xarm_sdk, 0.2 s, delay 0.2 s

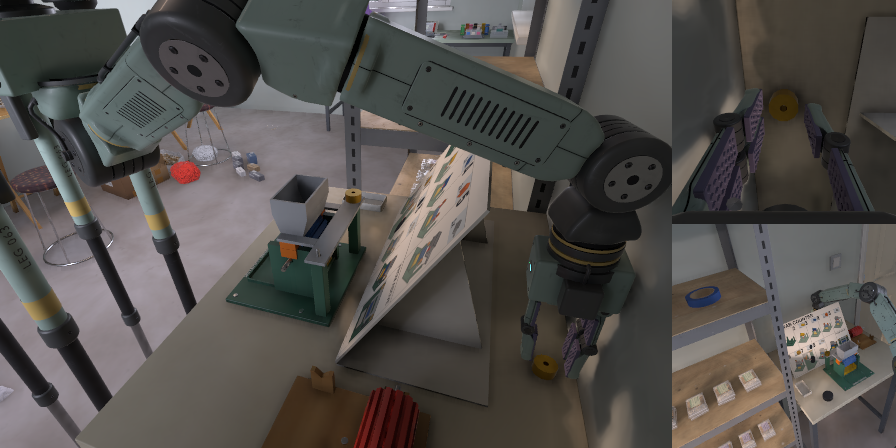R 879 -39 41, 4 0 -100, -100 1 -4, 35. Base. Camera 753 -410 435, -30 78 -54, 94 33 -5
arm.set_servo_cartesian([879.2, -38.7, 41.1, -177.9, 0.0, -90.8])
arm.set_gripper_position(250)
base.move(0.0, 0.0, 0.0)

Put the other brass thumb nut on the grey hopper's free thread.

arm.set_servo_cartesian([879.5, -38.8, 34.2, -177.9, 0.0, -90.4])
